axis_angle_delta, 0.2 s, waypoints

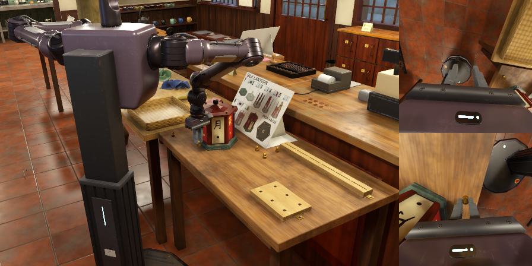R 345 -202 89, 0 1 -100, -86 51 1, 14. L 413 349 295, 0 -1 -100, 78 -63 0, 36. Base. Camera -1116 -697 826, 86 29 -41, 30 -95 -4

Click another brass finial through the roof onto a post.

right position: 0.6 -0.3 4.9; rotation: -0.83 0.56 -0.03 0.2; gripper: 0.6
left position: 0.0 0.0 0.0; rotation: 0.86 -0.51 0.06 0.1
base: 0.0 0.0 0.0
